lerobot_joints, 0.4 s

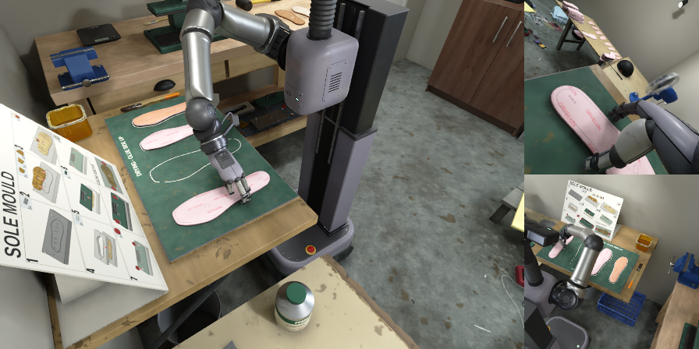R joints 122 2 53 88 -17 -33 -53, 425 178 27, -4 0 -100, -7 100 0, 70, tips 12 -2 105, 20 81 105, 6 80 105, -9 34 55. Torso joints 703. Base. Camera 642 639 597, -37 -59 -72, -84 54 0
{"j1.pos": 121.9, "j2.pos": 2.4, "j3.pos": 52.7, "j4.pos": 88.4, "j5.pos": -16.7, "j6.pos": -33.3, "j7.pos": -53.3, "grip.pos": 87, "thumb_x.pos": 12.5, "thumb_y.pos": -2.1, "thumb_z.pos": 104.5, "index_x.pos": 20.0, "index_y.pos": 80.6, "index_z.pos": 105.4, "middle_x.pos": 5.8, "middle_y.pos": 80.5, "middle_z.pos": 105.2, "ring_x.pos": -8.7, "ring_y.pos": 34.2, "ring_z.pos": 55.0, "t1.pos": 702.6, "forward.pos": 0.0, "left.pos": 0.0, "turn_left.pos": 0.0}

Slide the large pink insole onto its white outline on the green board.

{"j1.pos": 121.7, "j2.pos": 2.3, "j3.pos": 52.6, "j4.pos": 88.5, "j5.pos": -16.8, "j6.pos": -33.1, "j7.pos": -53.3, "grip.pos": 71, "thumb_x.pos": 12.5, "thumb_y.pos": 3.9, "thumb_z.pos": 104.5, "index_x.pos": 20.0, "index_y.pos": 75.1, "index_z.pos": 105.4, "middle_x.pos": 5.8, "middle_y.pos": 75.0, "middle_z.pos": 105.2, "ring_x.pos": -8.7, "ring_y.pos": 34.2, "ring_z.pos": 55.1, "t1.pos": 702.5, "forward.pos": 0.0, "left.pos": 0.0, "turn_left.pos": 0.0}
